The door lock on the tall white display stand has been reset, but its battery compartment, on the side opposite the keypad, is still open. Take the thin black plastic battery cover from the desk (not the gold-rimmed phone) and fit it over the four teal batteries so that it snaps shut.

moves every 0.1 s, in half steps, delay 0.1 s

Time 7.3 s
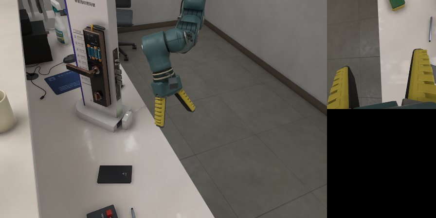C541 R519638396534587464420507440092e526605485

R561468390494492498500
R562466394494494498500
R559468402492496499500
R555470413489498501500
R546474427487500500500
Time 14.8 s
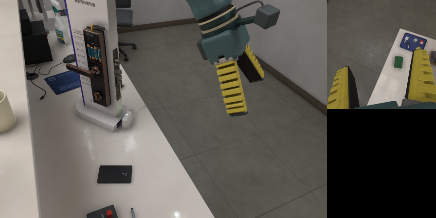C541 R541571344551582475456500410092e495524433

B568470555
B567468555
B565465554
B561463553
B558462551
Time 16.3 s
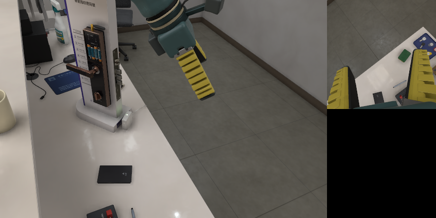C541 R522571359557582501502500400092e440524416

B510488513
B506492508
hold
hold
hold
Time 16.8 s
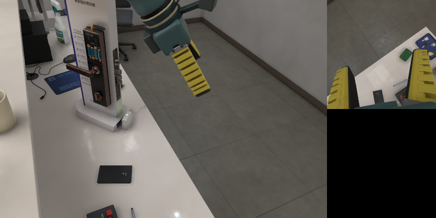C541 R520571361557582503505500400092e437524415

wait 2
R500504500
R500516500e500516500
R500532500e500532500
R499548502e500544500
R500548500e500544500
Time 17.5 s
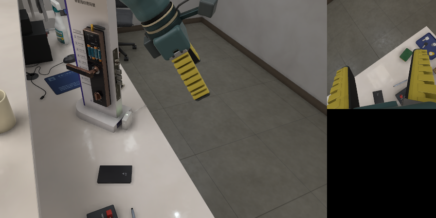C541 R520576361557582503505500400092e437530415

R500544500e500542500
R500540500e500540500
R500536500e500538500
R500536500e500536500
R500532500e500534500
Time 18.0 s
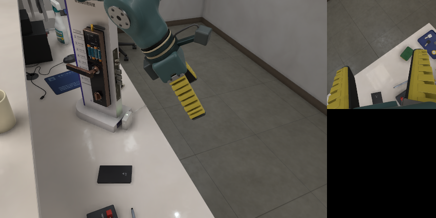C541 R520588361557582503505500400092e437541415

R500530500e500532500
R500524500e503528499
Re503520499
hold
hold
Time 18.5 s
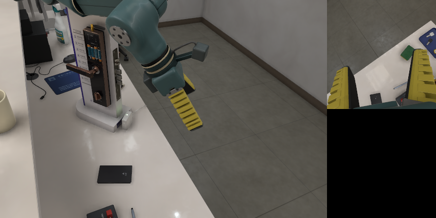C541 R520593361557582503505500400092e437547415

hold
hold
R492522504501498503500
R483544511505496504500
R475572519506496506500
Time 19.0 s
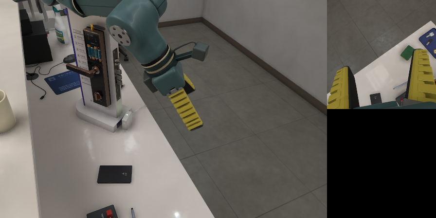C541 R519596361556583504506501400092e436549415

R469588523508496509500
R461604529507494511500
R458606530506492508500
R455606533504492506500
R455606533504494501500
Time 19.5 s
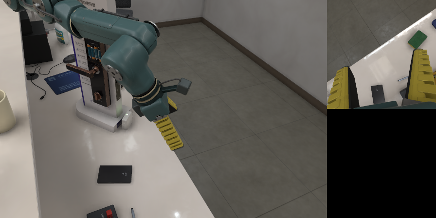C541 R510621368549586512511507401092e431564419

R455606533503496499500
R455604533503498499500
R452602534503498499500
R450602536
R449602537
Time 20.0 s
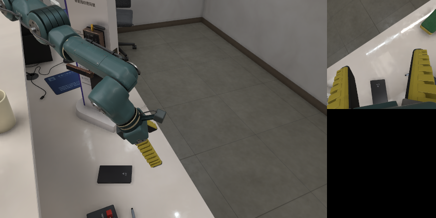C541 R497649377549586515514510401092e421581425

R451600538501500503500
R447600539500500506500
R447598539498498506500
R444598540497500503500
R445596536496502501500
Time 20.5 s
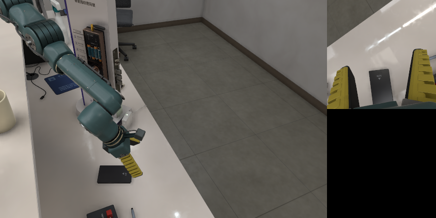C541 R483675387546587516515510402092e413593432

R443592537494506494500
R446584534491510489500
R450572529490512486500
R459556520491512484500
R470544513493510489500
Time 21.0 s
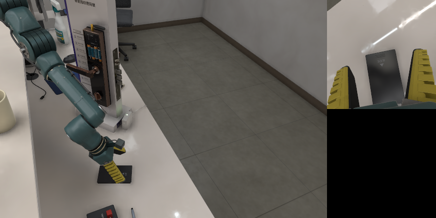C541 R470697396553584506508502400092e401604442

R480534508498506495500
R495518502499502497500
hold
hold
hold
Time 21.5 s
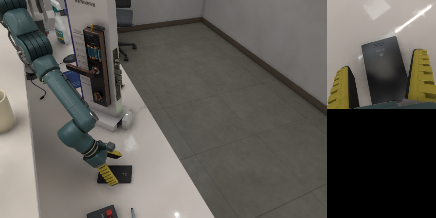C541 R466703398557582502504500400092e399605442

hold
hold
R500504500
R501510498
R501514498501500498500
R501516498
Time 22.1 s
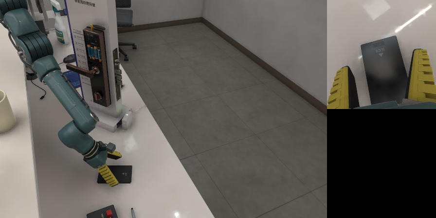C541 R466705397557582503504500400092e400605441

R500516500
R500512500
R500506500
R500504500
hold
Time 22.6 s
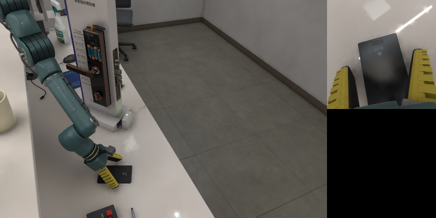C541 R466707397558582503504500400092e402605439

hold
hold
R499500502500500500469
hold
hold
R501500498
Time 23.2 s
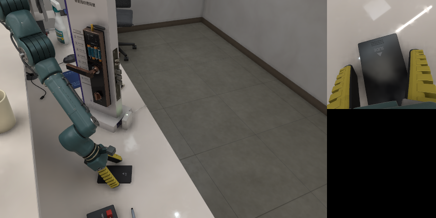C541 R466707398558582503504500400075e402605439

hold
hold
hold
R499502502500500500492
hold
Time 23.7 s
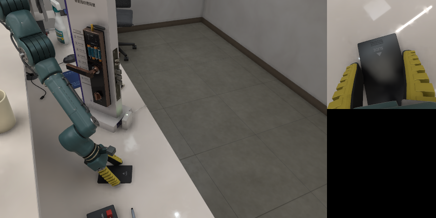C541 R467707397558582503504500400070e402605439

hold
R500502500500500500504
hold
hold
hold
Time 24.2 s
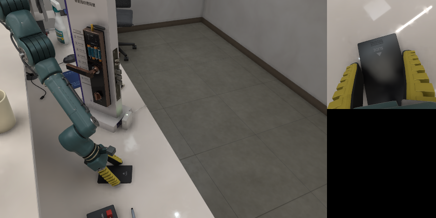C541 R467707397558582503504500400070e402605439

R499492502e500490500
R499476502e500474500
R501460498e500460500
R501458498e503458499
R500468500e503466499
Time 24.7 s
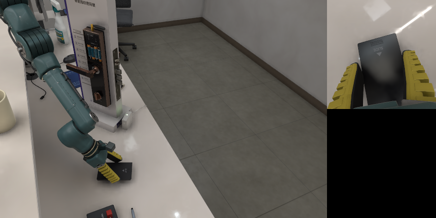C541 R466700397558582503504500400070e402599439

hold
hold
R500500500
hold
hold
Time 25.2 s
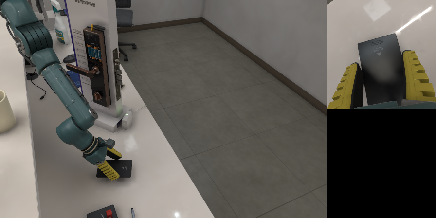C541 R466699397558582503504500400070e402597439

R502482505496490501500
R502462511490478499500
R504448520482460496500
R502442526477444494500
R502436526471436492500
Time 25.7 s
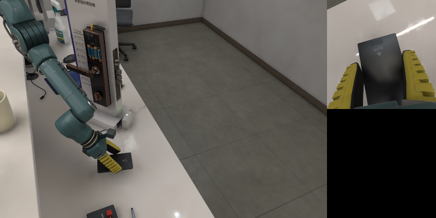C541 R467689401558581508531488406070e396597445

R498432525468434489500
R495430526465432486500
R493428525465432486500
R491428526465434486500
R491428526465434484500
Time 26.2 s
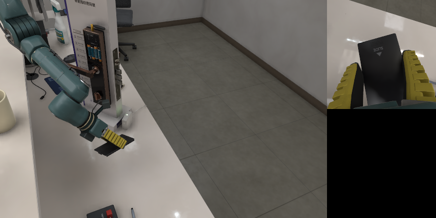C541 R466672407559579517571460442070e389597451

R490430530466434482500
R489428532465432479500
R485428537467432478500
R483428537467434478500
R479428535466436476500
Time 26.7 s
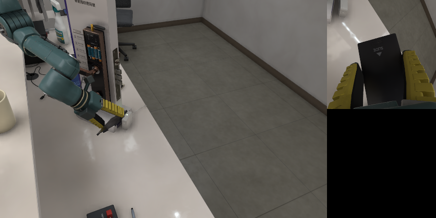C541 R462651416559576528576436512070e381595459

R477428536467436474500
R475428536467436472500
R476426534469436468500
R473428535467438466500
R473428535468440464500
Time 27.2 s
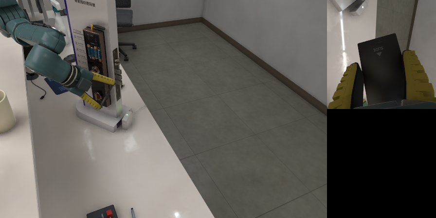C541 R455631425560570539535434567070e375593464

R471432536469440462500
R471436535467442459500
R472446539467442459500
R472456545469442460500
R472466552471440461500
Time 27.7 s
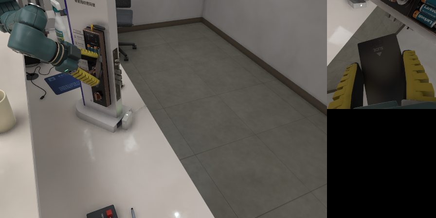C541 R447616436560562550473457586070e371592469

R470476555473440461500
R469488559474440464500
R468496561478442467500
R469504559484448473500
R472508552488458479500
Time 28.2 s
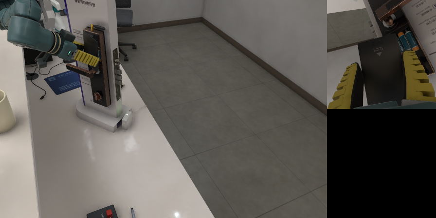C541 R439613451548558566424491564070e366592474

R474510544493470485500e481494512
R479508535496480492500e482492511
R489506520499490497500e490494505
Re497500501
hold
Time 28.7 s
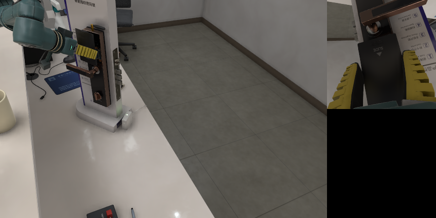C541 R435615458541557571414499551070e363591476

hold
hold
hold
R509504510498492499500
R519508517499484497500
R520508522501484498500
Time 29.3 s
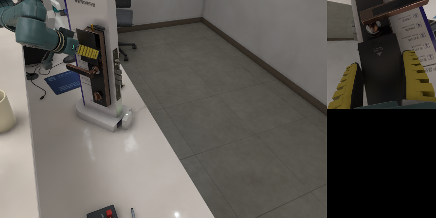C541 R437616460537558573411500546070e364592474

R514504522500488500500
R509502518
R507500511500498500500
R504500508
R500500506
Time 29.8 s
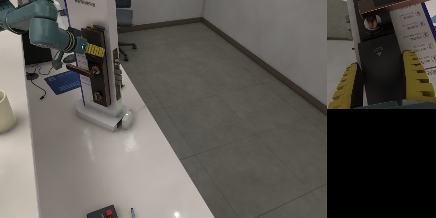C541 R439616464533558575409500541070e364592472

hold
R497500508
R497502508500502500500
R497502509500504500490
R501502509500506500500
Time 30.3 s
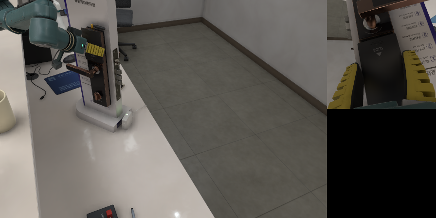C541 R439616464534558574409500541070e363592472

R502504511502506501500
R502506507
R502508507500500500500
R502510505
R502512505
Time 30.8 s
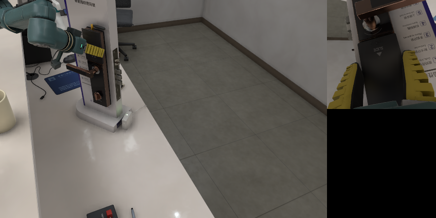C541 R439617465537558573411500545069e361592473

R504512506
R502514505
hold
hold
R501508504
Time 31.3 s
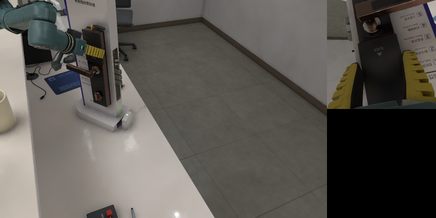C541 R439618465536557574410500544069e361592473

R499504504
R499502504
R497502501
R497502501502500501490
hold
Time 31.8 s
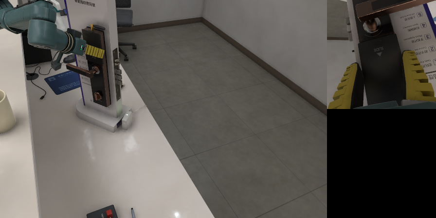C541 R439618465537557573410500544069e361592474

hold
R499502502499500502500
hold
hold
R499502504499500502529
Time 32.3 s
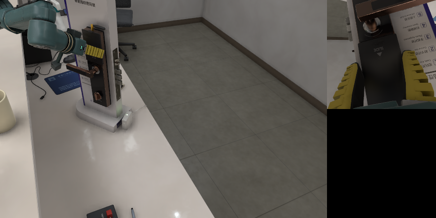C541 R439618465537557573410500544069e361592473

hold
hold
hold
hold
R501500498
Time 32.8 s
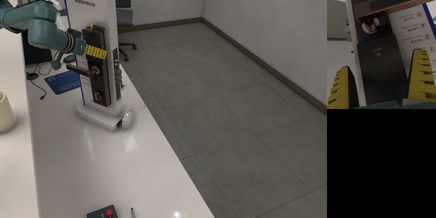C541 R439618465536558573410500544092e361592473

R496498488
R489496475500502500500
R490496456500504500500
R494496443500506500500
R501494437500508500500
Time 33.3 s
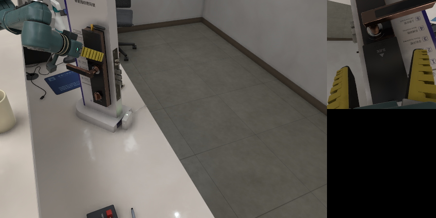C541 R437617457538558572412500547092e366592473

R506494439500508500500
R506496445500506500500
R505496453500506500500
R505498468500506500500
R504498476
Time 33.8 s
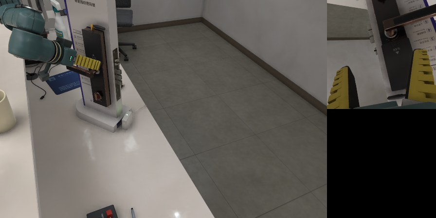C541 R438616444542557570414500552092e372584468

hold
hold
hold
hold
hold
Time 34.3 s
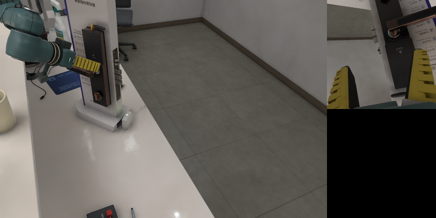C541 R438616442543557570415500552092e374582467

hold
hold
hold
hold
hold
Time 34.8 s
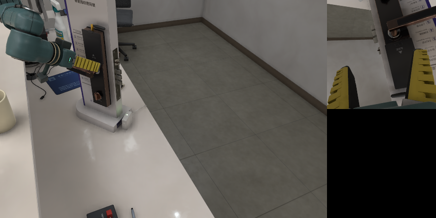C541 R438616442543557570415500553092e374582467

done
